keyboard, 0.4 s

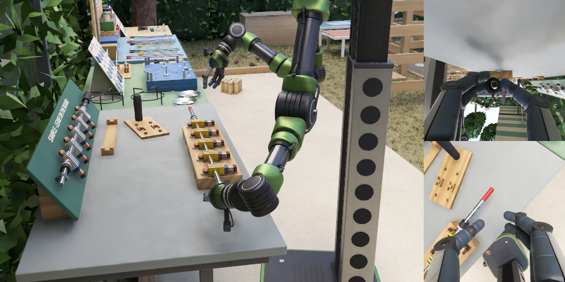R -25 529 2101, -35 93 12, 58 12 80, 33, tips 0 -26 145, 12 24 147, -12 25 146. L 17 643 1270, -2 51 86, -100 -9 3, 19, tips 0 19 145, 12 -16 145, -12 -19 147. Base. Camera 1514, -1 35 94, 100 3 0

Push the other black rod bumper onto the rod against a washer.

L> a1 w9 x15
